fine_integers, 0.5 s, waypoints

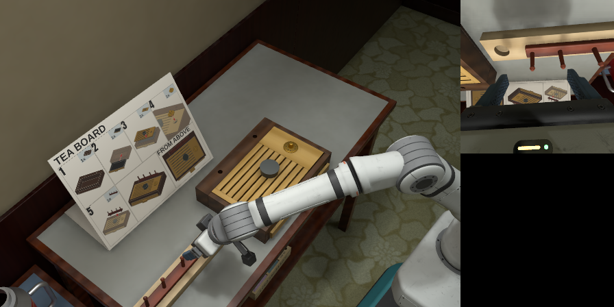R 546 532 123, 51 5 -86, -11 99 -1, 96. Base. Camera 39 957 1224, 45 -47 -76, -73 -68 -1
54634,53250,12269,-1476,25958,273,9638,0,0,0

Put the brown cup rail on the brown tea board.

53802,61703,11993,-1322,25782,340,10241,-3,1,-1
